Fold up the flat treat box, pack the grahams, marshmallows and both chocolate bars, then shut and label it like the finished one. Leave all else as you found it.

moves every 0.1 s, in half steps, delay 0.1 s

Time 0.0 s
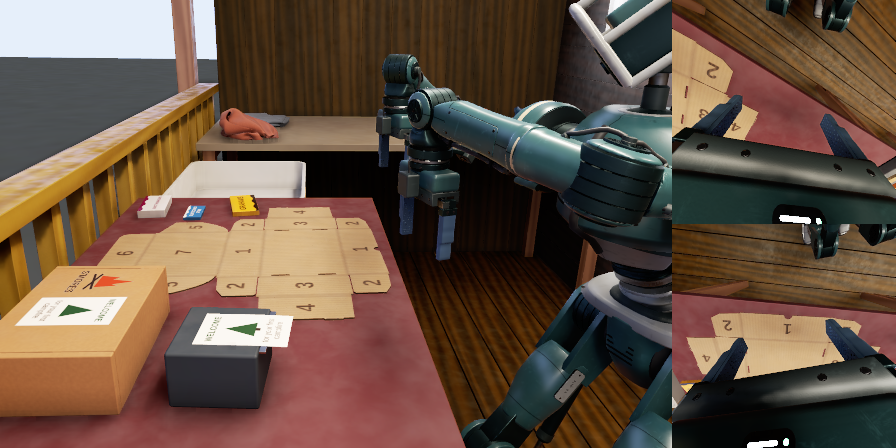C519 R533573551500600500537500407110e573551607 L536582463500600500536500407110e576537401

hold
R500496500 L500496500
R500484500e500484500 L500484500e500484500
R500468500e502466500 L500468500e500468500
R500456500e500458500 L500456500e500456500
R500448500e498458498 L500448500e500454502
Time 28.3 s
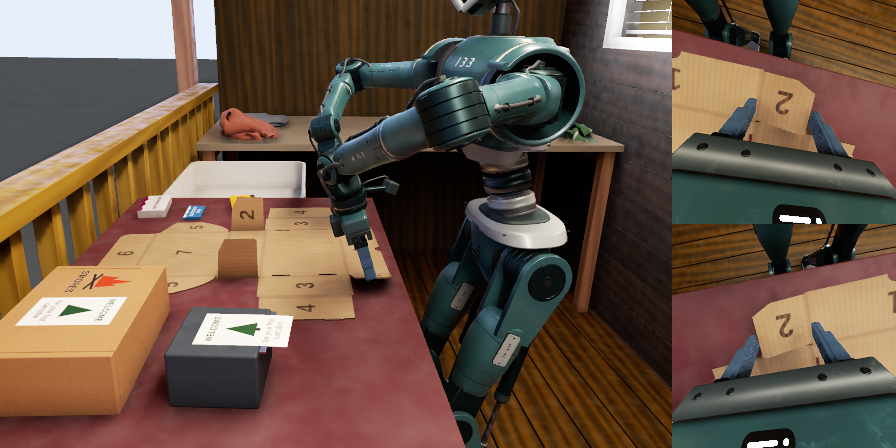C519 R510607590529595496510492401074e511530662 L518608501528596509507507401074e539525439

R504458442473510514500e509488511 L494460557525490518500
R503468432467512514500e509498509 L493470567529490520500
R499488422461508515500 L485488575533492520500
R494506416457502513500 L480506582539496519500
R494530418455500511500 L482530579543500519500
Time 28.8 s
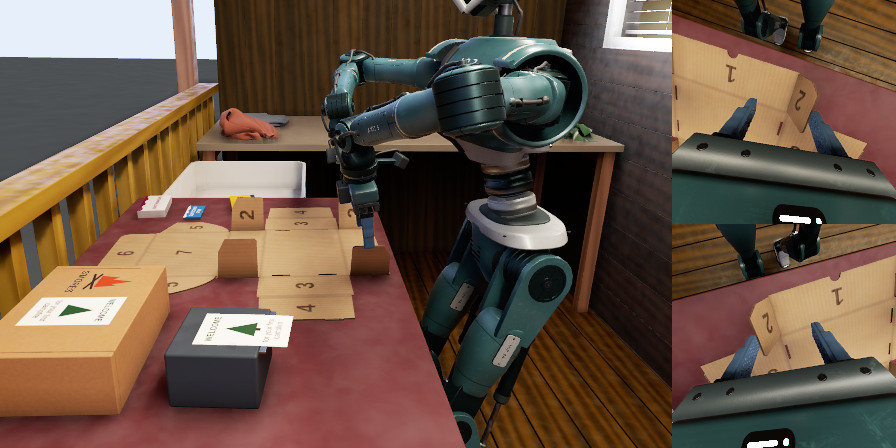C519 R511595578513597478503477403072e512525663 L516595514510597524513522403072e542520437

R495554430457498509489 L485554567541502517490
R486508497500500498500 L486508497500500498500
L488500471487500489512
L497476492
R510494501
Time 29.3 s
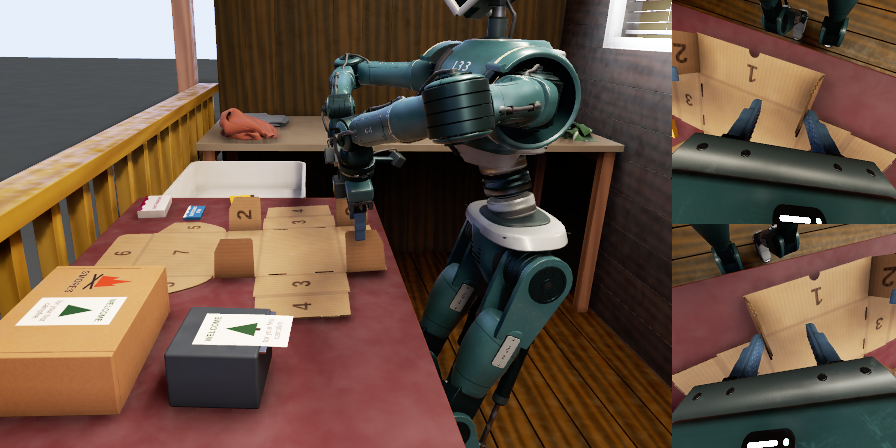C519 R509595571509595469503469405060e511527662 L513595520505595532512531406066e541522437

L500498500502500500500
R496502500500500498504 L498502500502500500496
R504512496496498498500 L502512502506502500500
R509528491488498497503 L504526506510504501500e506512494
R509534481482498499500 L501532514514502505500
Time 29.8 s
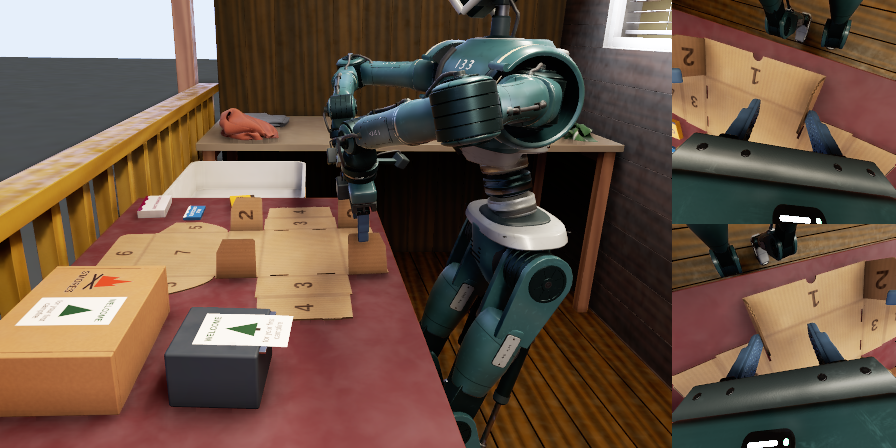C519 R510595571511594466504466406066e512527662 L514596520505593536511535407064e543523436

R506530474480500505494 L500528526517500509496
R504530470481502509500 L498532530519498511500
R500536470481502511500 L494536528519498513500
R498538472487500509500 L494538526513500511500
R500536476 L496536526
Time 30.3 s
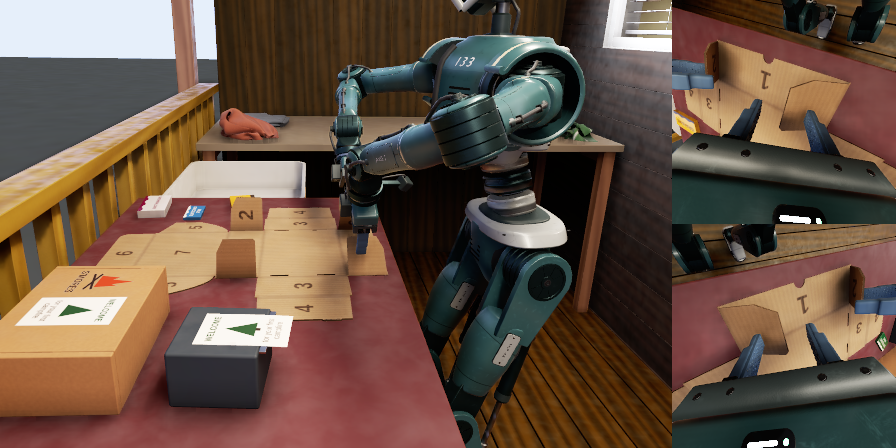C519 R511604564505587451506451413060e513534663 L514605527497587549508549413060e544530435

R501532480498500500500 L497532520
R501526486 L497526514
R501520492 L499520508
R500516496 L500514504
R500502502502500500500e494492494 L502500498498500498500
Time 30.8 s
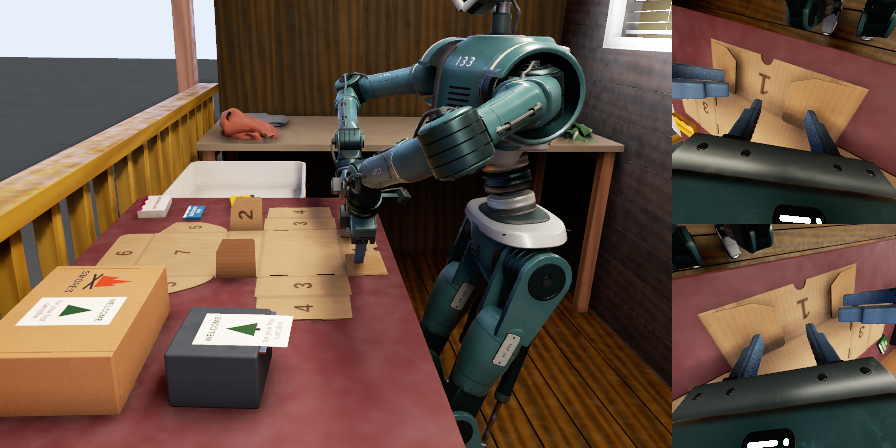C519 R511610560504586450507450414059e511540660 L513611531496587550506550414060e540534438

R501480510506500500511e496478502 L501478490494500498510e500478494
R500458524516500499500 L504458476486500499500e502462496
R499444536524500502500 L506446466476500498500e498450498
R496456552532500502500 L506458447468500496500
R491474571536500501500 L505474429464500497500
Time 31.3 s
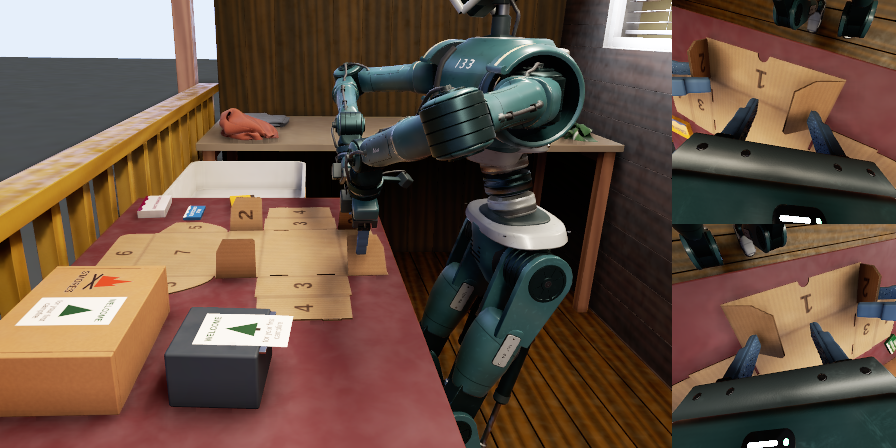C519 R511602566503593462507462408070e510533660 L514602525497593538507538408069e540528438

R477494572534500502500 L491494424466500496500
R458510561532500502500 L467508434470500496500
R435518551522498502500e496484494 L444516442478500498500
R421518546512498501500 L428518443488502499500
R426518557504496502500 L437518430494504500500
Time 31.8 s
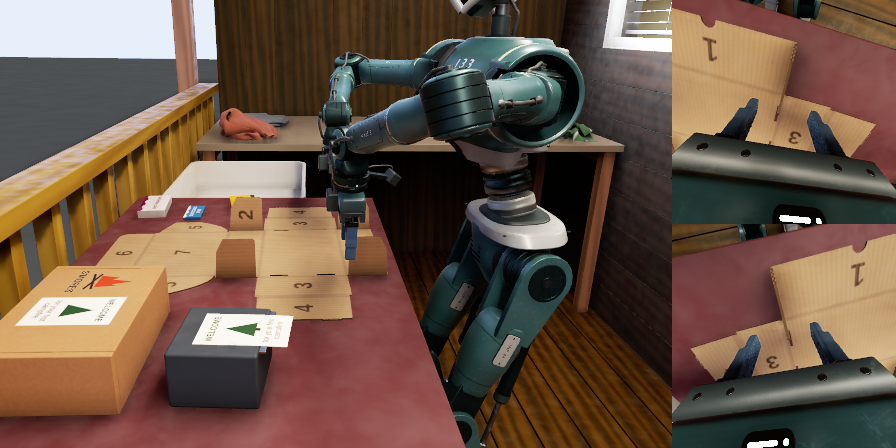C519 R500602582502599487508487401070e510526660 L505602507500599512508512401069e540522438

R441520578502494502500 L456518415498506500500e531506478
R452520592500494500500 L467520404500506502500e542504471
R454520593500494500500 L469520402500506502500e538506475
R458520587500494502500 L471520406500506500500e533508480
R461518579500494502500 L474518416500506500500e523510486
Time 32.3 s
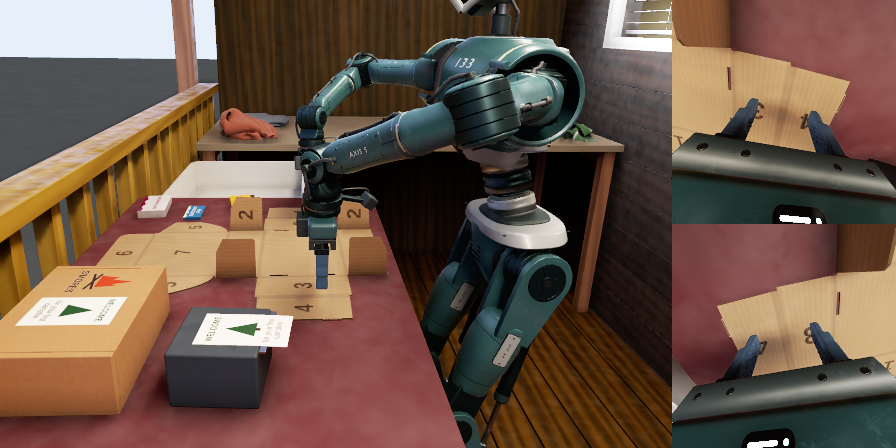C519 R485607604502599489513488402070e519526670 L494608483500599511502511401069e547523433

R472512560 L480512437e514504493
R481508539502498500500 L487508459498504502500
R489506521502498500500 L492504478
R496502506
hold
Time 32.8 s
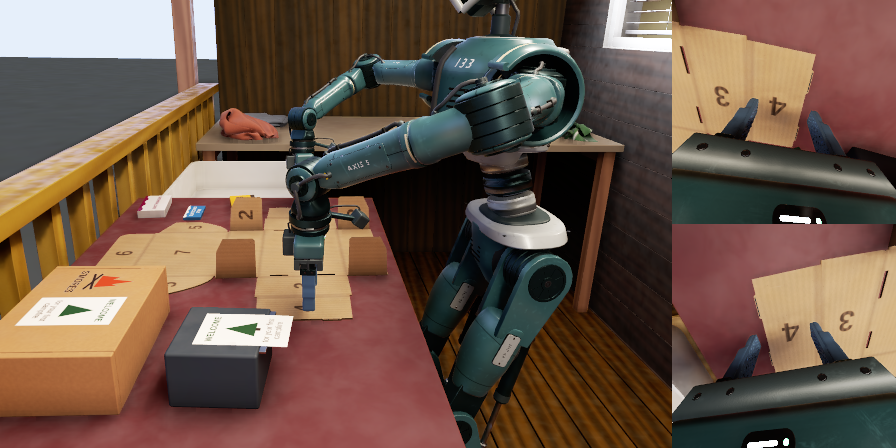C519 R479610616502599489516489402070e524527675 L491610471500599511499511401069e550524431

hold
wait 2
R494516500 L496514498
R490530503 L494528498
R494534502 L496534498
R498528498 L498528502
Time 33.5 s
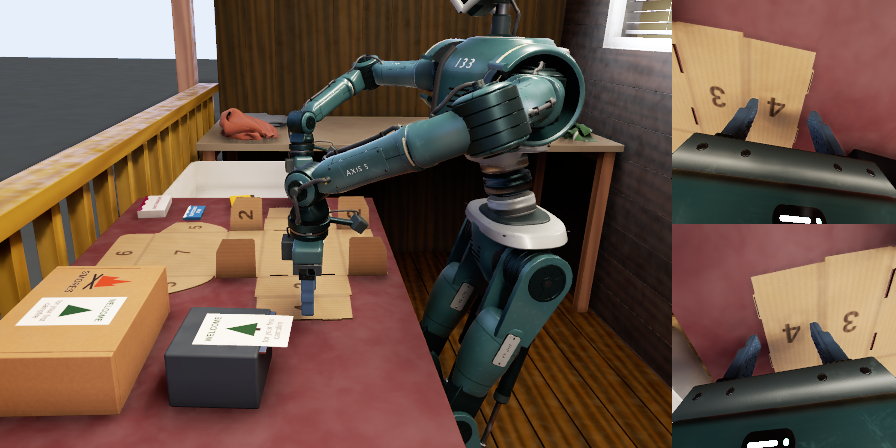C519 R479613616502599489517489402070e523528674 L490613470500599511499511401069e549526432

R500518494 L500520506
R499512490 L499512510
R501510488 L499508512
R501510484 L499508514
R501508480 L499508518
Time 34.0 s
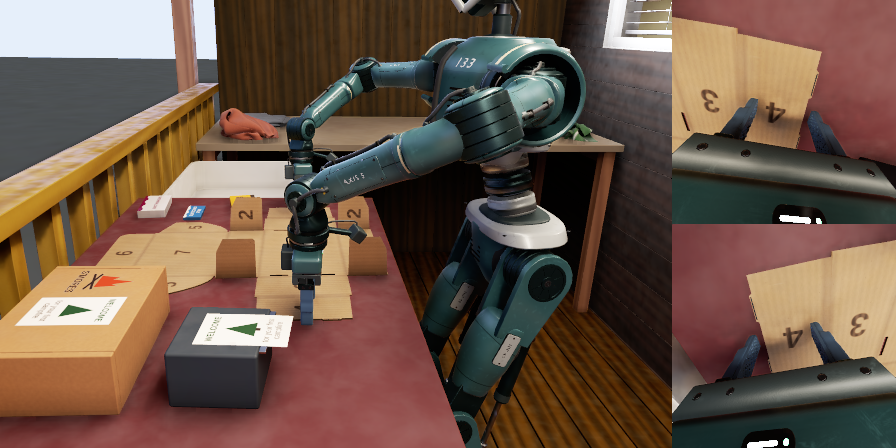C519 R478616615502600491516491402072e521530672 L490617471500600509499509400071e547527433

R502508478 L497506520
L499506516506500500500
R501508486
hold
hold
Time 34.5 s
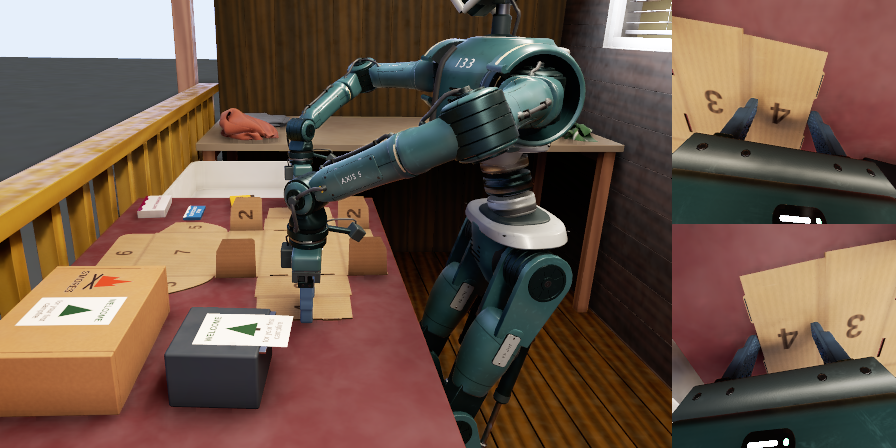C519 R478616614502600492516492402072e520530671 L489617473500600509499509400071e546527434

R501508488491498515500 L501506508505500516500
R503506486488498531500 L501504510504500532500
R503504486485498539500 L501504510505500540500
R503504486484500535500 L501504510505498536500
R497504486489512521500e517506511 L495504510506486524500
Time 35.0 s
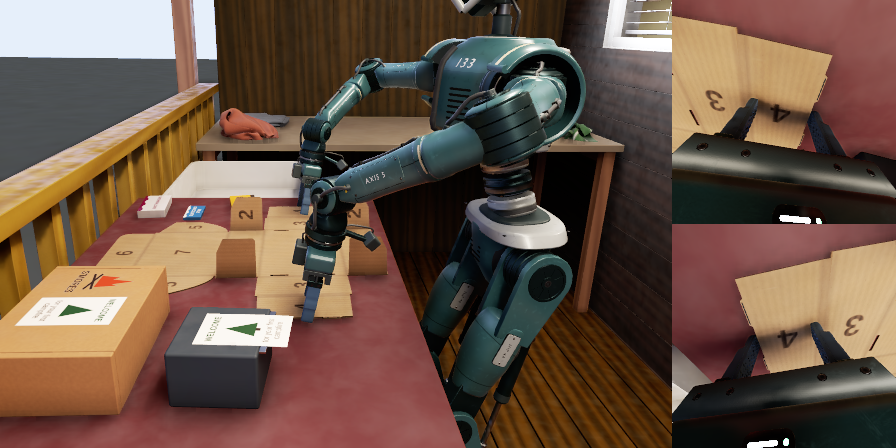C519 R479616614480597489518492402072e526530676 L490617473478597508498508400071e553528430

R493502484492524507500e496498498 L491500511507476508500
R495482482492520501500 L493480513506480500500
R501456482 L497454514e506480496
R504428474 L500430524e508472495
R504420466e500482500 L500422534e506472498
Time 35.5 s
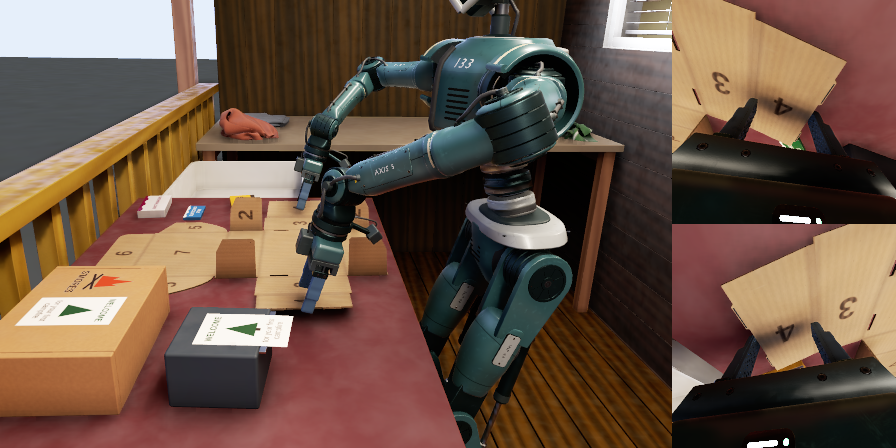C519 R477610612472595490505491401072e528529678 L488610474470595505511509401071e557527428

R503430462494498496500e494482496 L499432538506504498500
R503444462494496494500 L499442538508504495500
R503448462493496492500 L499446538508504493500
R503450462493496492500 L499450538508504493500
R505450456491494493500 L497452546510506493500
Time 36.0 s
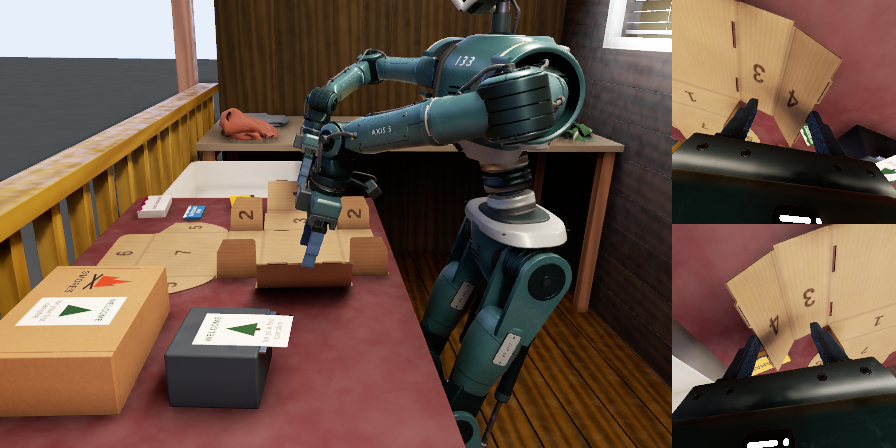C519 R478593604476596486507488401071e526524676 L488594482474596509509512401070e556520429

R506454449489492491500 L498456552512508493500
R506456447489492489500 L498458554511508491500
R504458446489494491500e474480476 L498458552511506491500
R504466444491496489500 L496466556511504491500e467488520
R504474442491498489500 L496474558511502489500e465484522
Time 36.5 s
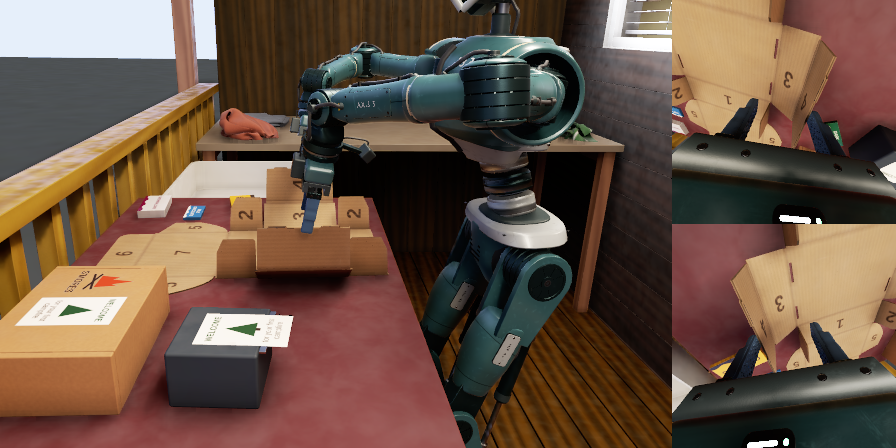C519 R480582590485596477511479403070e520520671 L487582496482596520505521402070e550517432

R504478440491498489500 L494478561511502489500
R503480436489498487500 L493480565511502489500
R506486415487498483500 L492486583515502485500
R506494407486498479500 L490494591517502483500
R501500460495500486500e478500469 L495500540509500487500
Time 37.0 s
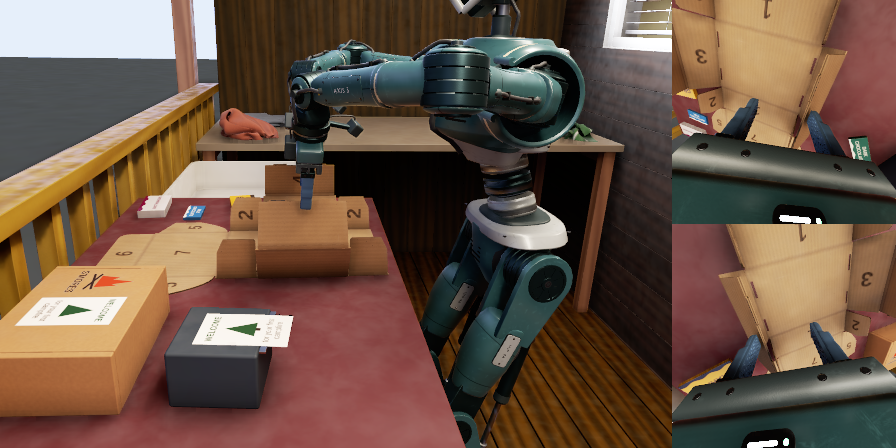C519 R481576571499595468509469405070e511518661 L486577515494595530506531405070e539514440

R498502524504500496500e507490508 L500500476498500494500
R496502558510500501500e522492533 L506502441490500499500
R497502564512500501500 L505502435488500501500
R493500575516500501500 L505500425484500499500
R492496583520500503500 L506496417478500500500e529482482
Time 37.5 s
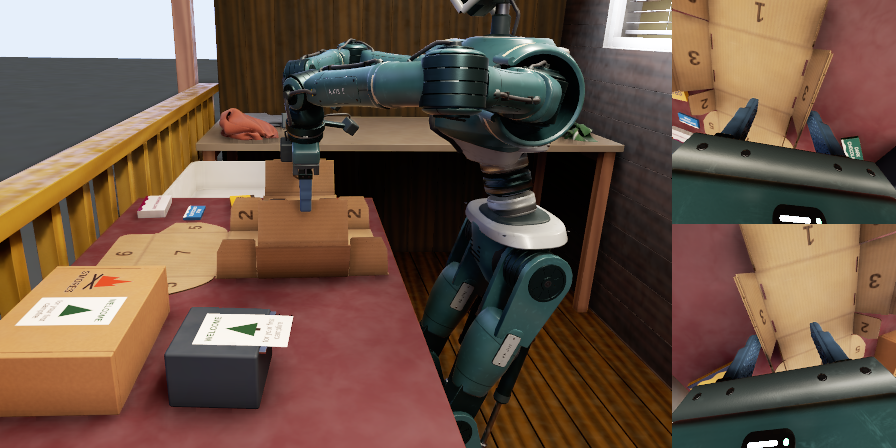C519 R480577580503597474508474404070e511518661 L486577507498597526508526404070e538515440

R493496579520500503500 L507496421478500500500
R495496567518500503500 L505496433482500497500
R495498546514500501500 L503498452488500497500
R496498528510500499500 L502498472492500499500
R499500514 L501500488
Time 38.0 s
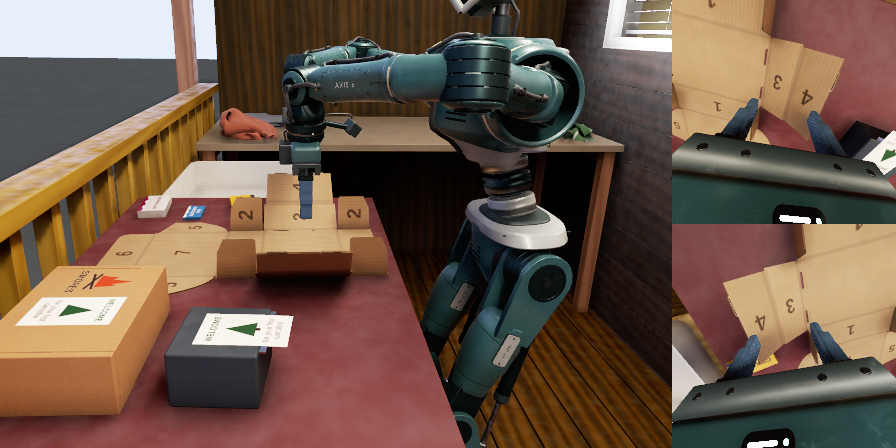C519 R479576596501599489508489401070e516516667 L487576490500599511508511401069e544512436

L502500496498500500500
hold
hold
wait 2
R504500498500496500500 L498502506500504502500
R508500495500490502503 L499502514500510502503
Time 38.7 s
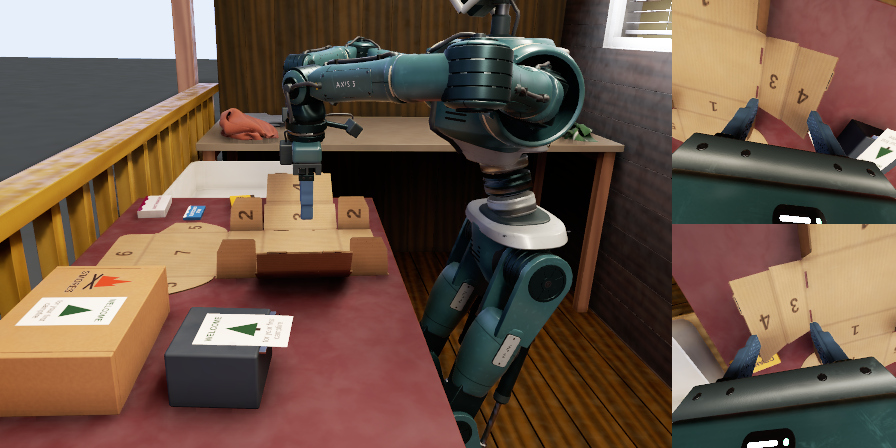C519 R479576598502600491508491401070e517516667 L488576489500600509508509401069e545512436

R513502491502482502500 L498504524502518504500
R519504487502474502500e496492494 L496506532504526506503
R525506484502466502500 L495508538504532506500
R527506482502464502504 L495508544502536506500
R527506482502462502500 L497508546503538508500
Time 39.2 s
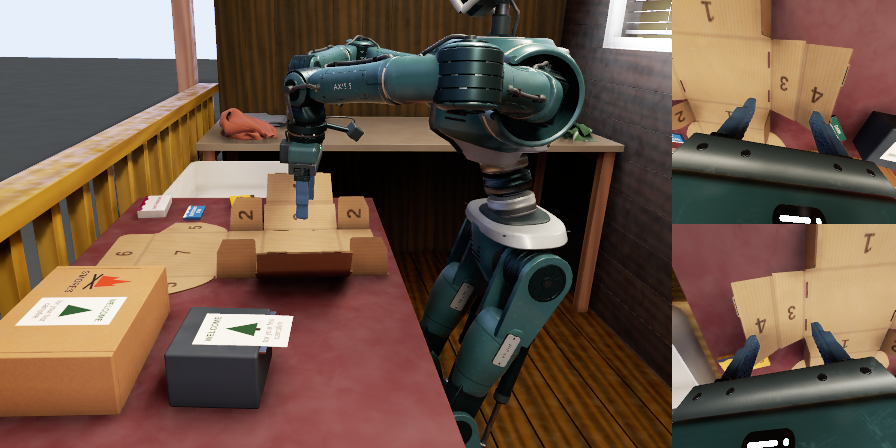C519 R483576595502600492527492404073e516515666 L487577496498599512489512401076e542513438

R527504482504462502500 L497508546505538508505
R527504482504462502500 L495508546505536508500e479498518
R527506482502462502504 L495508546504536506500
R527506484502464502500 L495508546504538506500
R527506484502464502503 L497508546505538508505
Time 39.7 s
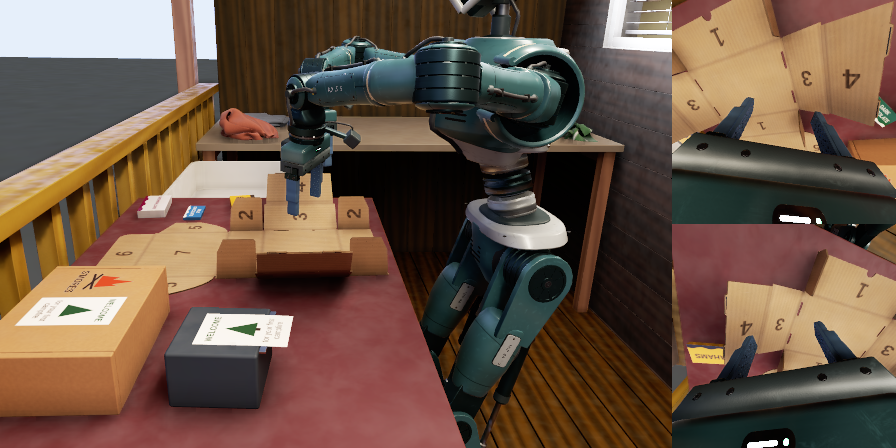C519 R490578590502600496559495419081e513516664 L486579508497599516455513412081e536513443

R527508482502462502500e489496485 L497508544505536508500
R527510484502462502504e491494489 L497508544505536508500
R527512486502464502500 L495510546505536508500
R527514488502462502504 L496512550505536508506
R525516488500462502500 L496516552505536508500
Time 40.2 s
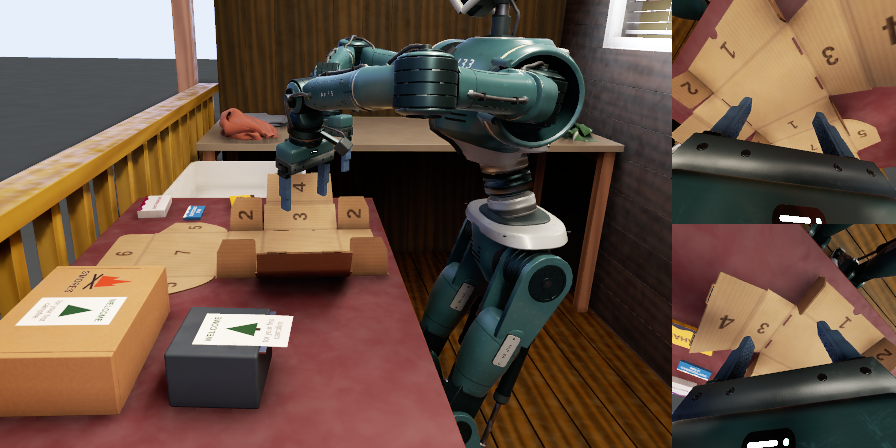C519 R497580586501600498583498444088e511515660 L485582520497598522427512433086e530516448

R525520490500462502505 L496524554505536508505
R528522492500462500500 L494534563507536510500e469522538
R528522492500464500506 L493546571507536510506e467522544
R528526494500464500500 L491558577507536512500
R526526496500464500504 L492564581507534512505
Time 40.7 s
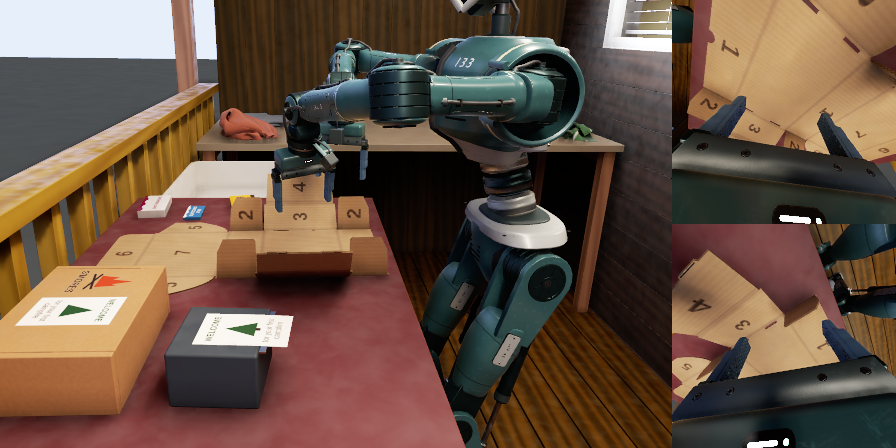C519 R505585583501600499597499477103e509518658 L483589536498596527408509462103e522521458

R524524494500464500500 L491560577509532511500
R522522494500468500500 L493554569507528512500
R516516497500478500500e496502494 L495540548505520508500
R510510499500488500500 L498524530502512504500
R504504500500494502500 L499510514502506502500
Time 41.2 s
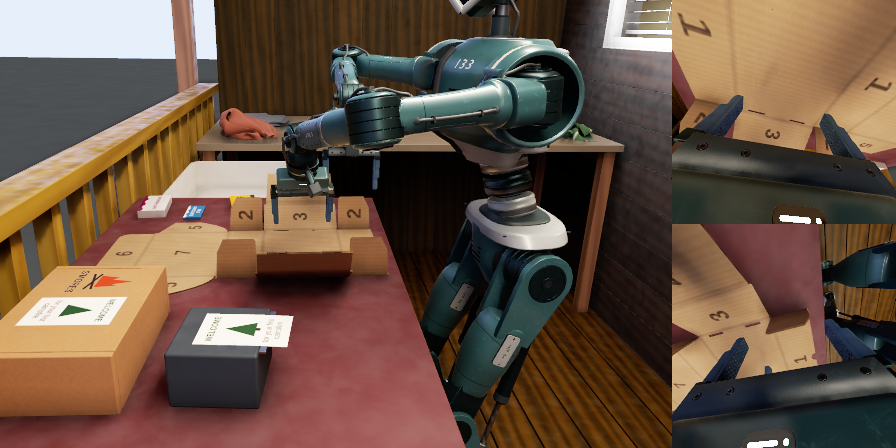C519 R511591582501600499600499506107e507521656 L482604555498594534401501489108e515533472

L498504504
hold
hold
hold
hold
R502518494 L502522502
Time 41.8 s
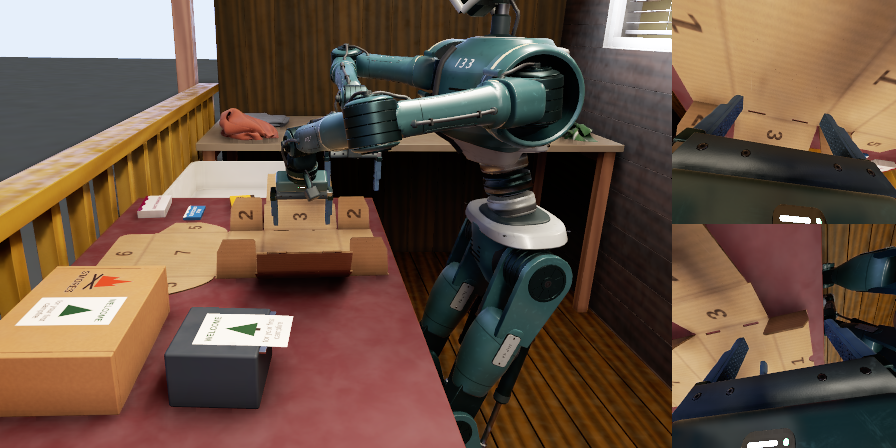C519 R511592582500600499600500509107e507521656 L481606557498594535400501492108e514534473

R501538490 L502544504
R500554494 L500548504
R496558498 L498540502e501518508
R494552500 L500532500e500510506
R490540499500500500500 L500528498
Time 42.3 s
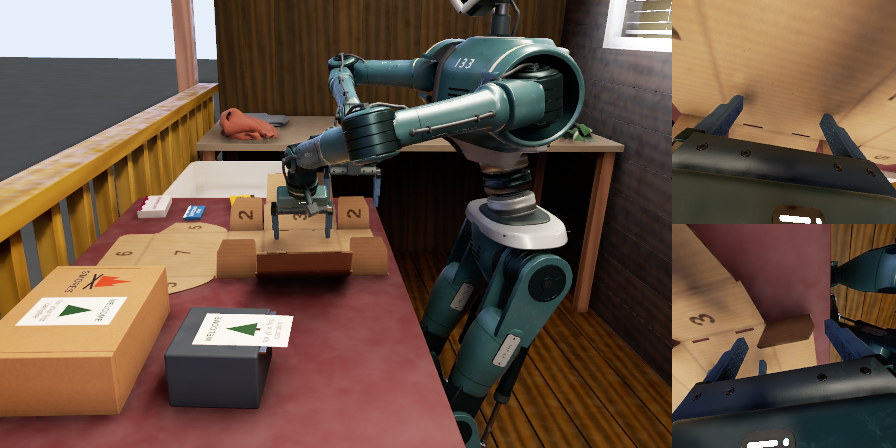C519 R511603581500600499600500508107e506526654 L482616558498594535400501492108e514539475

R486524497 L500522500
R480506497 L500526500500500500503
R470484498
R462466499
R450458498
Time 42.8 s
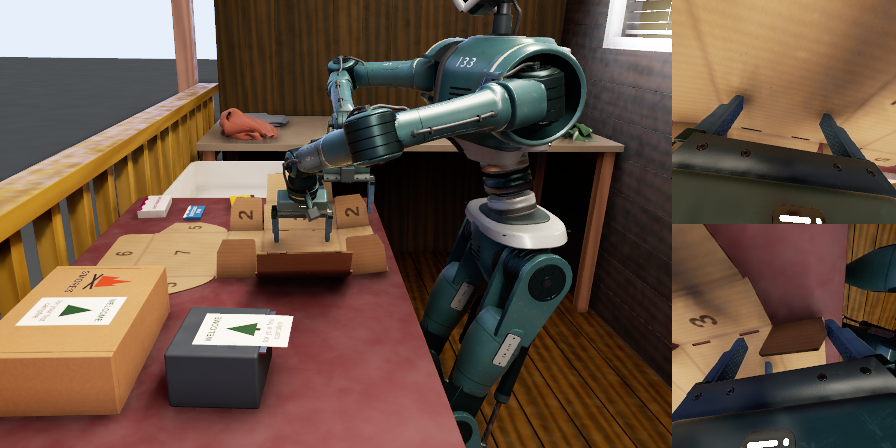C519 R507605580501600499600499509109e505528652 L481617558497593536400500492107e515540475

R436458497
R423464491e495476492
R415472490e491476483
R411488490
R413500490
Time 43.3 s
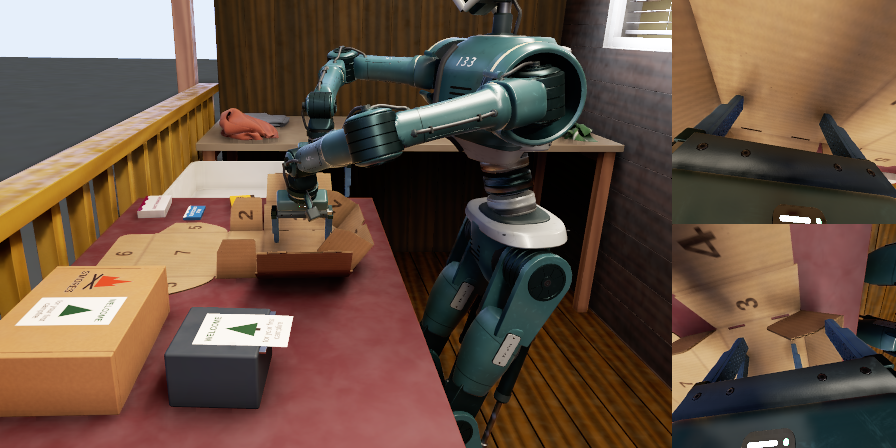C519 R491595578502600500600498509108e504522651 L481617558497593535400500492107e515540475

R425512491
R435516491
R452520495
R468516498
R488492501
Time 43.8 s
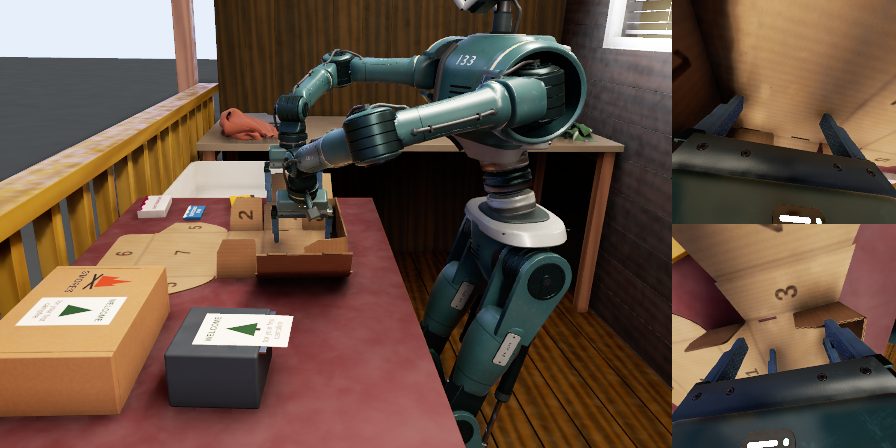C519 R476598576502600500600498509109e501524645 L481617558497593535400500492107e515539475

R500472502
R490456501498500506500
R466456502499500508500
R430478501499500510500e495482484
R404504499499500510500
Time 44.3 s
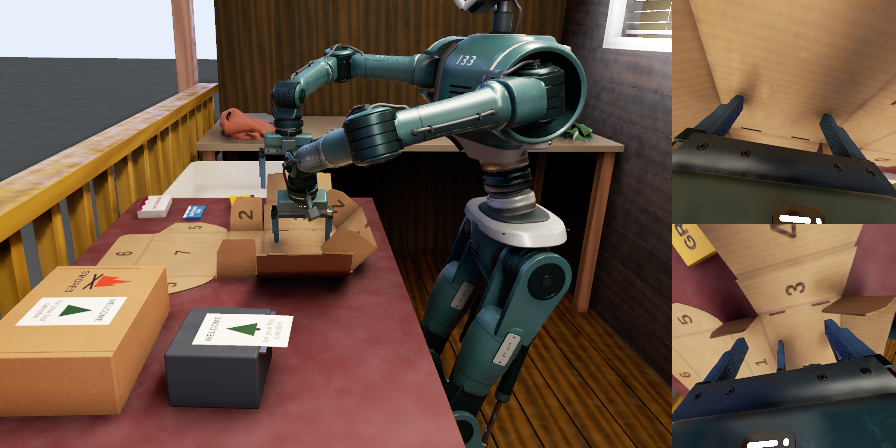C519 R471589577497600499600503509107e501521646 L481617558497593535400500492107e515539475

R398518499501500508500
R410522498500500506500
R436520497
R462518497
R482512499
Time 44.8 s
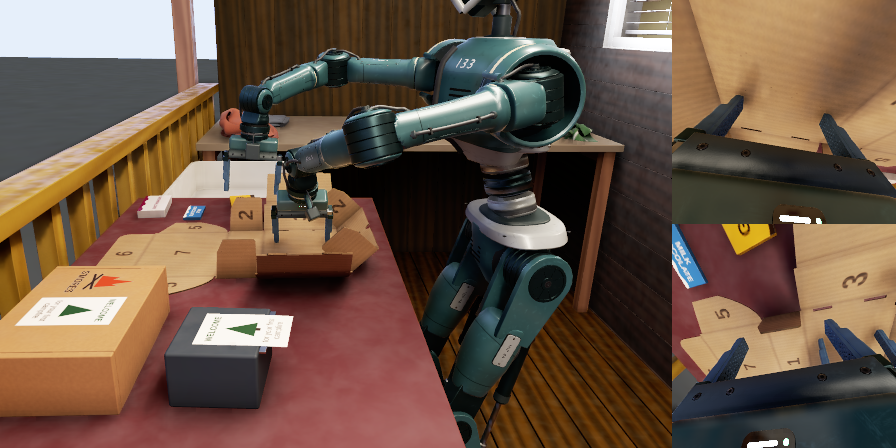C519 R449593576492600499599508509107e498523636 L481617558497593535400500492107e514540475

R492506501
hold
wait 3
R496504502
R496506502
hold
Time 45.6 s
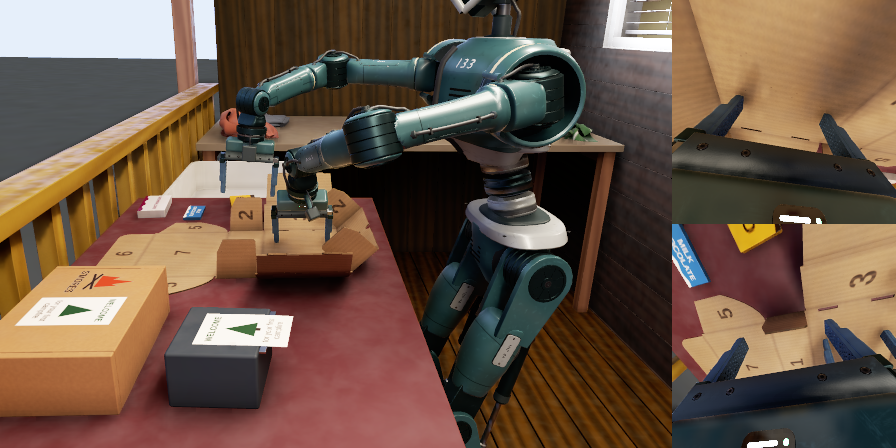C519 R448594576492600499599508509107e497524635 L481617558497593535400500492107e514540475

hold
hold
R498520498
R496538498
R496552498
R498558500e497522490
